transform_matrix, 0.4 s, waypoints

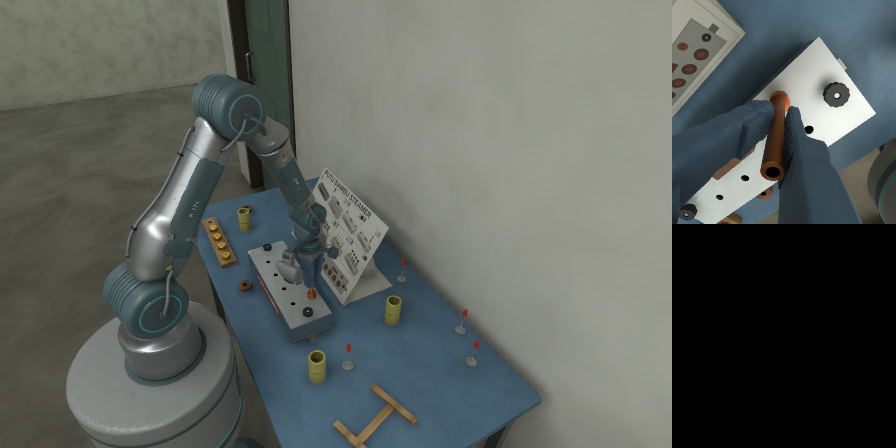R 444 127 141, 0 0 -100, -86 -51 0, 12. Base. Camera 87 -681 1009, 39 70 -60, 88 -47 1
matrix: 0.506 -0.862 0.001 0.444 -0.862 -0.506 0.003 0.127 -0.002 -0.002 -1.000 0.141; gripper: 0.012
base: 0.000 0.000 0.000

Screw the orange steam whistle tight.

matrix: -0.109 -0.994 0.001 0.445 -0.994 0.109 0.001 0.131 -0.001 -0.001 -1.000 0.141; gripper: 0.000
